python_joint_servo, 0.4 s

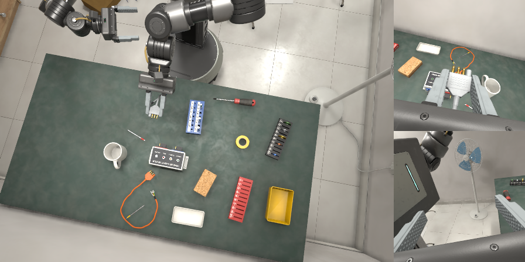R joints 53 36 -33 124 -56 36 -104, 361 -54 1075, -40 91 -11, 91 41 0, 110. L joints 131 15 -116 101 -70 -22 2, 678 156 1141, 84 11 -53, 13 -99 0, 34. Torso joints 646. Base. Camera 832 354 1944, -17 -5 -98, -32 95 0
right.servo_j([0.932, 0.631, -0.571, 2.173, -0.975, 0.633, -1.810])
right.gripper.move(0.110)
left.servo_j([2.291, 0.264, -2.031, 1.768, -1.213, -0.383, 0.026])
left.gripper.move(0.034)
torso.move(0.646)
base.move(0.000, 0.000, 0.000)

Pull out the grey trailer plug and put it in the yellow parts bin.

right.servo_j([0.933, 0.629, -0.570, 2.173, -0.976, 0.632, -1.809])
left.servo_j([2.290, 0.266, -2.030, 1.768, -1.214, -0.382, 0.024])
left.gripper.move(0.000)
torso.move(0.686)
